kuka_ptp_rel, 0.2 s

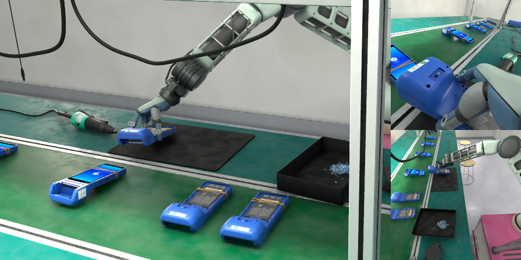R joints -34 49 35 74 -73 26 103, 788 653 801, -9 51 -85, 98 21 2, 73, tips 11 -1 105, 20 86 105, 6 84 106, -8 36 47, -18 35 43. Camera -224 2007 1496, 49 -78 -38, -86 -50 -8

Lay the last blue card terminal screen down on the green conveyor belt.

PTP_REL {A1 0.05, A2 -0.20, A3 0.18, A4 -0.04, A5 0.38, A6 0.23, A7 -0.38}
GRIP(58.4)
